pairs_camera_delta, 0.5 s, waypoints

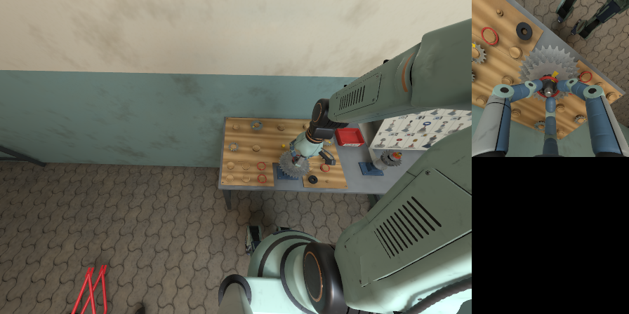R 250 5 632, 0 47 88, -100 6 -3, 28, tips 0 -23 145, 18 10 145, -19 11 145. Base. Camera 1507, 0 -46 -89

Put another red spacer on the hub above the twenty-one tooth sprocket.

position x=-1 y=+2 z=+3 rotation rx=-0.5 ry=+0.6 rz=-0.3 grip=-15 thumb thumb_x=+0 thumb_y=+3 thumb_z=-1 index index_x=-3 index_y=-2 index_z=-2 middle middle_x=+3 middle_y=-3 middle_z=-2 | base forward=+0 left=+0 turn_left=+0.0
